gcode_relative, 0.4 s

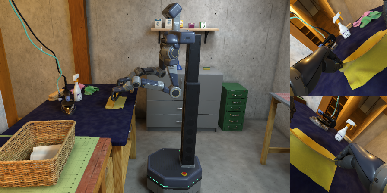R 500 -52 934, 34 12 -93, 92 18 36, 0, tips 13 40 126, 21 49 125, 4 49 126, -13 47 121, -27 49 109. L 497 186 936, 34 -11 -93, -92 17 -36, 0, tips 15 -40 125, 21 -50 126, 4 -50 126, -13 -47 122, -27 -49 109. Base. Camera 201 1839 1511, 3 -95 -32, -100 -4 0

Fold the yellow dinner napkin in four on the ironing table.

T1 G91 G1 X-26.0 Y0.3 Z-31.3 A-0.9 B-5.8 C-0.6 S0.0
T2 G91 G1 X-26.3 Y-0.8 Z-31.5 A0.7 B-5.9 C0.0 S0.0
